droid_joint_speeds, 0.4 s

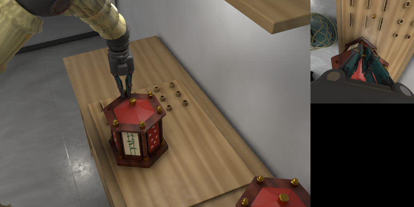R joints 134 18 32 107 -49 -48 -17, 715 -100 223, 0 0 -100, 92 -40 0, 10. Torso joints 642. Base. Camera 274 -974 974, 41 64 -65, 81 -58 -5

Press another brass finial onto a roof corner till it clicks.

[0.04, 0.01, 0.01, 0.01, 0.02, -0.03, -0.01, 1.00, 0.002, 0.000, 0.000, 0.000]
